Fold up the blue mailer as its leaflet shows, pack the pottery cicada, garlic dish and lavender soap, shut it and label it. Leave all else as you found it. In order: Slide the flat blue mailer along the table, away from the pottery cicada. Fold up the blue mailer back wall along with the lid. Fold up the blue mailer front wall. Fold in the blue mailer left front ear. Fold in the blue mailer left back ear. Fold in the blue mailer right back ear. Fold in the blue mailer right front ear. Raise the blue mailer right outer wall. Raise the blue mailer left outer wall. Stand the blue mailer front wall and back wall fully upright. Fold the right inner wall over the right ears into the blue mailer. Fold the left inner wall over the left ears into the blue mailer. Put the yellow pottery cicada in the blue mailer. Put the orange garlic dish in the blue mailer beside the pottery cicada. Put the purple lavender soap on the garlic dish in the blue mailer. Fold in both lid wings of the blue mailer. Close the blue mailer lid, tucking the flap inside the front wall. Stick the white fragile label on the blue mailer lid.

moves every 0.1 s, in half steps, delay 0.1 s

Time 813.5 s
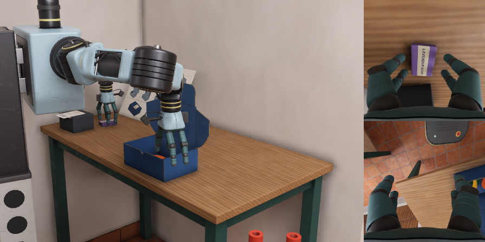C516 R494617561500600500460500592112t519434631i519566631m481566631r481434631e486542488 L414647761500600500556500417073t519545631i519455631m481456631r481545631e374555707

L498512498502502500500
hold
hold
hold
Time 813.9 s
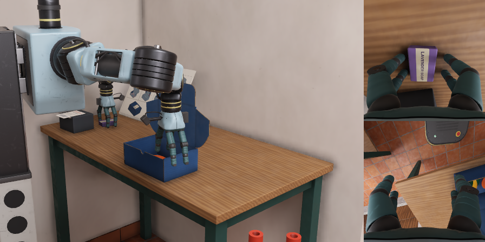C516 R494617561500600500460500592112t519434631i519566631m481566631r481434631e486542488 L414651761500600500554500416073t519545631i519455631m481456631r481545631e375557707

L500498498
Lt500495500i500505500m500504500r500495500
hold
Li500505500m500504500
Lt500495500i500505500m500504500r500495500
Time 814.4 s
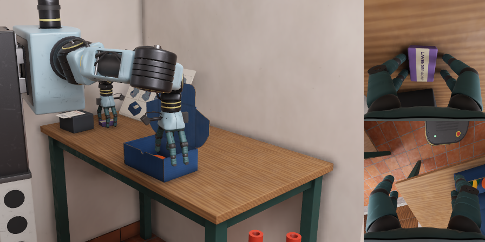C516 R494617561500600500460500592112t519434631i519566631m481566631r481434631e486542488 L414651761500600500554500416067t519541631i519458631m481458631r481542631e375557707

Lt500495500i500505500m500504500r500495500
Lt500495500i500505500m500504500r500495500
Lt500495500i500505500m500505500r500495500
Lt500495500i500505500m500505500r500495500
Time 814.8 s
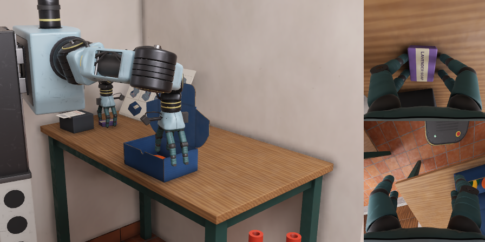C516 R494617561500600500460500592112t519434631i519566631m481566631r481434631e486542488 L414651761500600500554500416057t519536631i519463631m481462631r481537631e375557707

Lt500495500i500505500m500505500r500495500
Lt500495500i500505500m500505500r500495500
Lt500495500i500505500m500505500r500495500
Lt499500500i500500499m500501500r500495500
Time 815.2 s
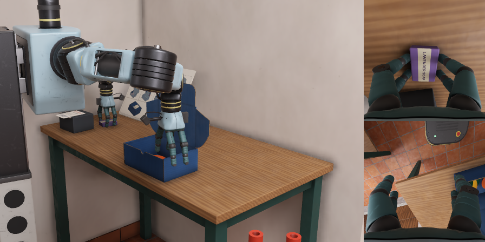C516 R494617561500600500460500592112t519434631i519566631m481566631r481434631e486542488 L414651761500600500554500416048t519532631i519468631m481467632r481532631e375557707

Lt500497499i500505499m500505499r500496499
Lt500492498i500513497m500513497r500489497
Lt500486497i500521495m500521495r500481495
Lt500486497i500522495m500522495r500480495
Li500521495m500521495
hold
L500490498
L498480498
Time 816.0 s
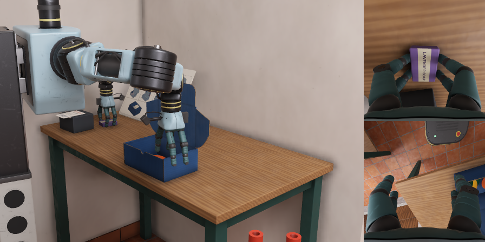C516 R494617561500600500460500592112t519434631i519566631m481566631r481434631e486542488 L414651761500600500554500416045t519530631i519469631m481469631r481530631e375557707

L498462498
L498446498
L500444498
L500462496
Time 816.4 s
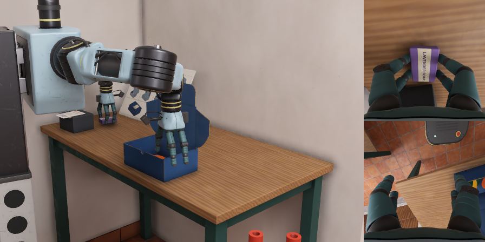C516 R494617561500600500460500592112t519434631i519566631m481566631r481434631e486542488 L414646761500600501554500416045t519530631i519469631m481469631r481530631e373555707

hold
hold
hold
L500456496
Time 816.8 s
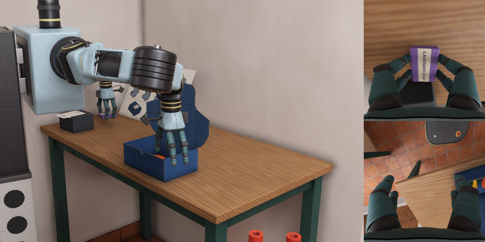C516 R494617561500600500460500592112t519434631i519566631m481566631r481434631e486542488 L414641761500600500554500416045t519530631i519469631m481469631r481530631e371553707

L502418488500502500500
L510406464500510500500
L518426434500518500500
L530454402500528500500
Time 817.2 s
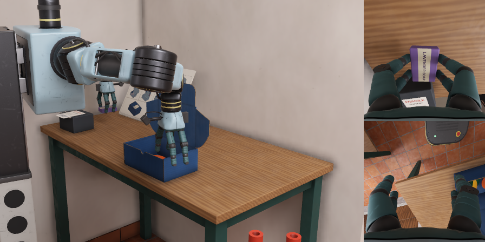C516 R494617561500600500460500592112t519434631i519566631m481566631r481434631e486542488 L414632759500600500552500415045t519530631i519469631m481469631r481529631e365550706

L538476378498536500500
L542488364498540500500
L542492358498540500500
L542494358498540500500
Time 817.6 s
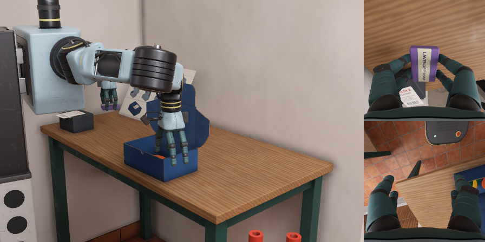C516 R494617561500600500460500592112t519434631i519566631m481566631r481434631e486542488 L420626741500600501536501407045t519530631i519469631m481469631r481529631e357547704

L542494358498540500500
L542494356498540500500
L542494356498542500500
L544494356498542500500
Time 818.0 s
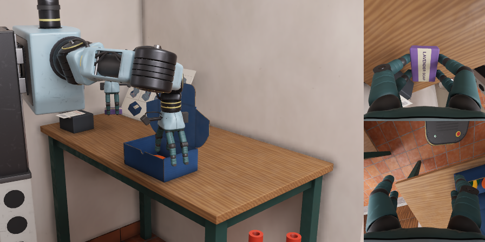C516 R494617561500600500460500592112t519434631i519566631m481566631r481434631e486542488 L428625718500600501513501401045t519530631i519469631m481469631r481529631e356547703

L544494358496542500500e548506518
L542496358496540500500e562502520
L542494358498540500500e576504518
L542494358498540500500
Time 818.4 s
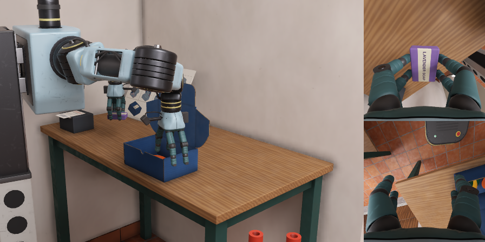C516 R494617561500600500460500592112t519434631i519566631m481566631r481434631e486542488 L436624694500600501489501401045t519530631i519469631m481469631r481530631e363548705

L544494358498540500500
L550494362498542500500
L556496368498542500500
L570496378498540500500
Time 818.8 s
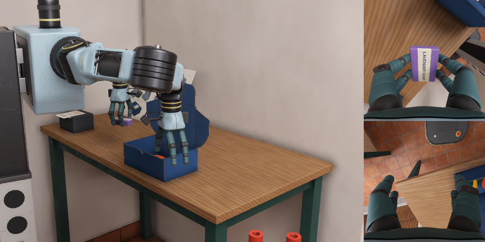C516 R494617561500600500460500592112t519434631i519566631m481566631r481434631e486542488 L444623671500600501466501406045t519530631i519469631m481469631r481530631e380550708

L582498386498540500500e648510470
L594498390498540500500
L598498394498540498500
L602498396498540498500
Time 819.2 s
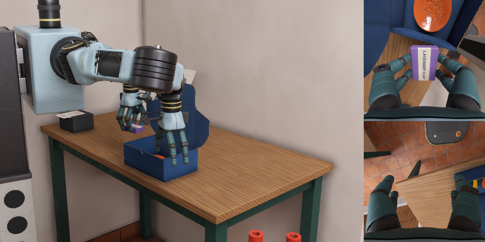C516 R494617561500600500460500592112t519434631i519566631m481566631r481434631e486542488 L457623651499600501445500417045t519530631i519469631m481469631r481530631e405552704

L596498402498538498500
L568498430498528498500
L534498462
L510498488
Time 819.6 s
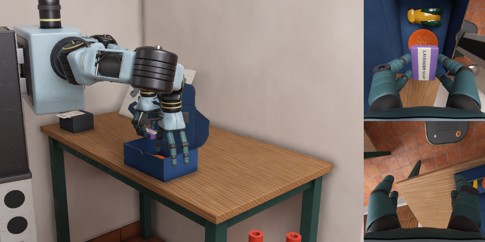C516 R495617561500600500460500592112t519434631i519566631m481566631r481434631e486542488 L473623635499600500428500430045t519530631i519469631m481469631r481530631e424554692

hold
hold
hold
hold
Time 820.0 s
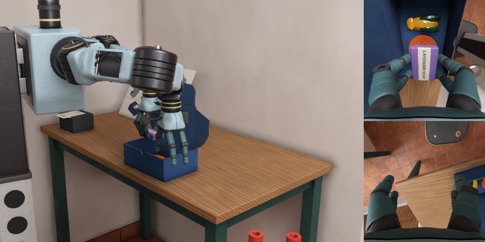C516 R494617561500600500460500592112t519434631i519566631m481566631r481434631e486542488 L475623634500600500427500432045t519530631i519469631m481469631r481530631e426555691

hold
L498500502
hold
hold
L496528502
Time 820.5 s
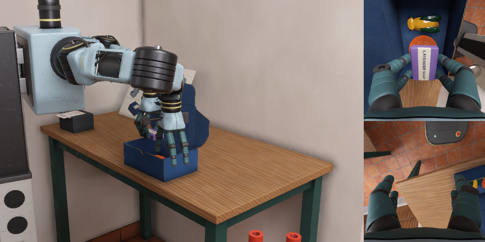C516 R494617561500600500460500592112t519434631i519566631m481566631r481434631e486542487 L475623634500600500427500432045t519530631i519469631m481469631r481530631e426555691

L496556502e504520492
L496578502
L496584502
L496582502
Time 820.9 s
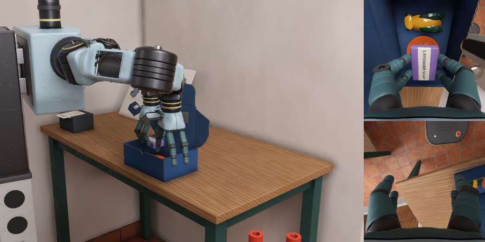C516 R494617561500600500460500592112t519434631i519566631m481566631r481434631e486542488 L475632634500600500427500432045t519530631i519469631m481469631r481530631e426558690

L496576502
L496560500
L498542498
L498522500
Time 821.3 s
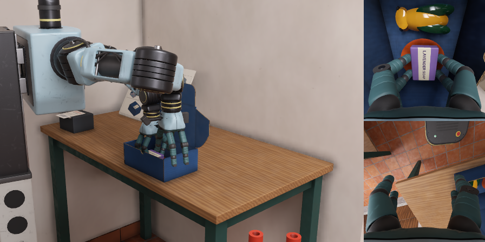C516 R494617561500600500460500592112t519434631i519566631m481566631r481434631e486542487 L475645634500600500427499432045t519530631i519469631m481469631r481530631e426564688

hold
L498506502502500500500
hold
hold
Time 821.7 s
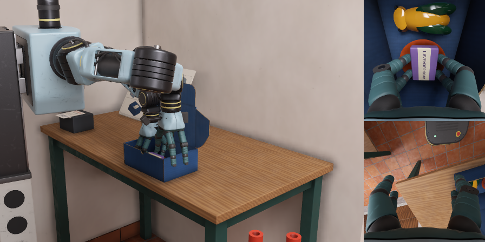C516 R494617561500600500460500592112t519434631i519566631m481566631r481434631e486542488 L475646634501600500427500432044t519530631i519469631m481469631r481530631e426565688

hold
Rt500513500i500488500m500488500r500512500 Lt500493499i500510498m500510498r500490498
Lt500501500i500501500m500501500r500501500
Rt500512499i500490499m500490499r500511499 Lt500502500i500498500m500498500r500502500
Rt500511500i500491499m500490499r500510499 L498506500t500504500i500496500m500496500r500504500
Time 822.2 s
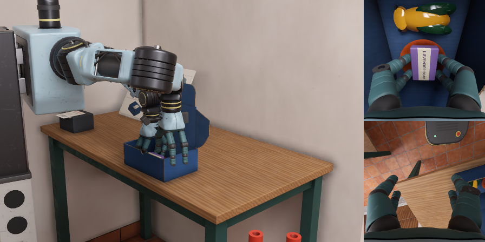C516 R494617561500600500460500592098t519444631i519558632m481558632r481442632e486542488 L475646634500600500427500432046t519531631i519469631m481468631r481530631e426565688

Rt500512500i500490499m500489499r500511499 Lt500509500i500491500m500491500r500509500
Rt500513500i500489500m500488500r500512500 L496500500t500510500i500491500r500510500
Rt500512500i500488500m500488500r500513500 Lt500510500i500495500m500495500r500511500
Rt500512500i500488500m500488500r500513500 Lt500508500m500496500r500510500
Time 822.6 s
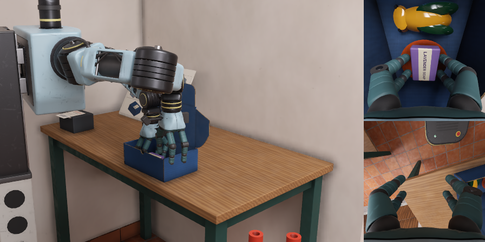C516 R495617561500600500460500592073t519458631i519547631m481546631r481454631e486542488 L475647634500600500427500432058t519537631i519462631m481463631r481536631e427566687

Rt500512500i500488500m500488500r500512500 Lt500503500m500497500
Rt500512500i500488500m500488500r500512500 Lt500498500r500502500
Rt500505500i500488500m500488500r500512500 Lr500497500
Rt500504500i500490500m500495500r500505500 Lt500497500r500496500
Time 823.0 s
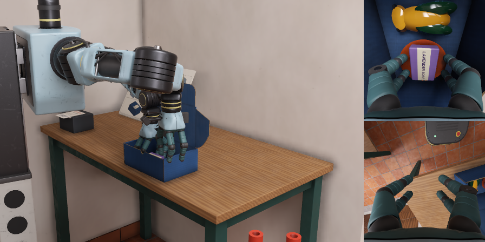C516 R494617561500600500460500592044t519473631i519533631m481533631r481468631e486542488 L475647634500600501427500432067t519543631i519460631m481460631r481544631e427566687

Ri500495500m500495500r500505500 Lt500495500i500506500m500506500r500493500
Rt500503499i500497499m500496499r500503499 Lt500491500i500514499m500514499r500487500
Rt500509498i500488497m500486497r500513497 Lt500490499i500517498m500517498r500486499
Rt500503499i500495499m500496499r500504499 Lt500493500i500510499m500511499r500491499
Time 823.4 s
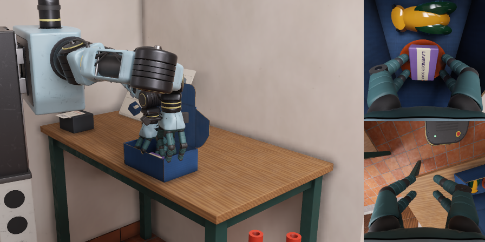C516 R494617561500600500460500592032t519477631i519525631m481525631r481476631e486542488 L475647634500600501427501432058t519538631i519464631m481463631r481539631e427566687

Rt500506498i500488497m500490497r500510497 L498482502t500494499i500507499m500507499r500493499
Rt500495501i500505501m500504501r500495501 L498452500t500496500i500503500m500503500r500496500e500472510
Rr500495502 L498424500t500499501i500498501m500498501r500502501
Rt500495502i500507502m500506502 L496408500i500499501
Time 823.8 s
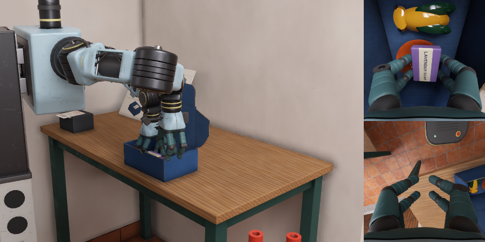C516 R495617561500600500460500592018t519482629i519516629m481517629r481483629e486542488 L475644634500600500427500432047t519534631i519471630m481470630r481533631e426564688

L498404500r500502500
L498402500m500501500
Rr500499500 L498420500
Lt500507500i500491500m500491500r500505500
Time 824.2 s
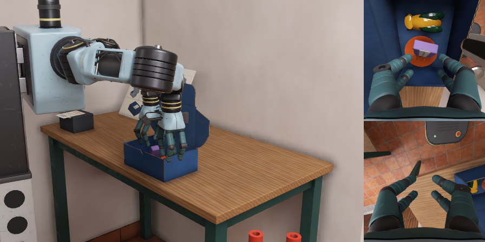C516 R494617561500600500460500592029t519477631i519523631m481522631r481478631e486542488 L475628634501600500427501432048t519533632i519469631m481469631r481535631e426557691

Lm500491500
L498494502
hold
hold
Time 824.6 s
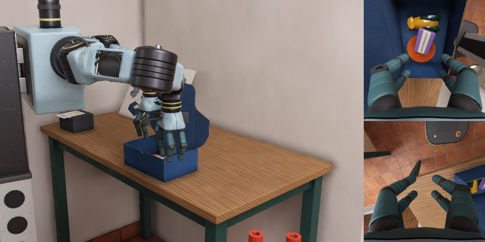C516 R494617561500600500460500592029t519477631i519523631m481523631r481477631e486542488 L475622634500600501427500432062t519539632i519462631m481461631r481539631e426555691

hold
L498500500
R496498502
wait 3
B499499501
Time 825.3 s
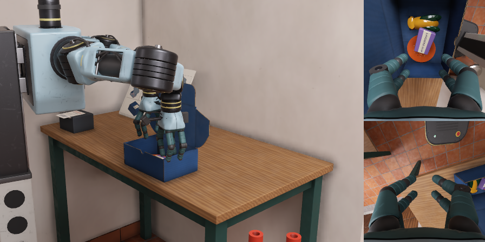C516 R494617561500600500460500592029t519477631i519523631m481523631r481477631e486542488 L475622634500600501427500432063t519540632i519461631m481460631r481540631e426554691

B493495509
B481487523
B468478537
B460471546
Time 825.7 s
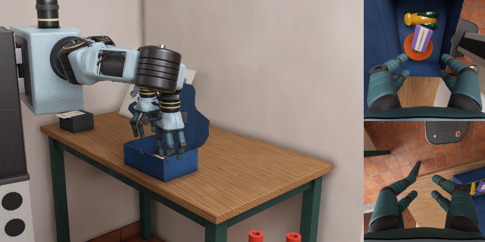C516 R493617561500600499456501590029t519477631i519523631m481523631r481477631e487542487 L470623633500600500430500429063t519540632i519461631m481460631r481540631e420554688

B457468550
B459470548
B466476541
B478484527
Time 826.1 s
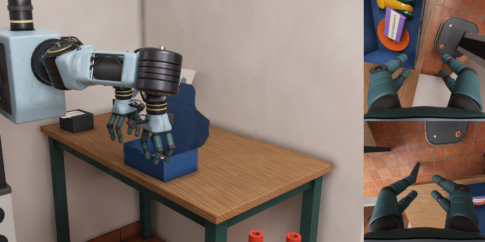C516 R484616553500600500443500582029t519477631i519523631m481523631r481477631e490542481 L451622621500600501441501419063t519540632i519461631m481460631r481540631e395554671

B491493512
hold
hold
hold
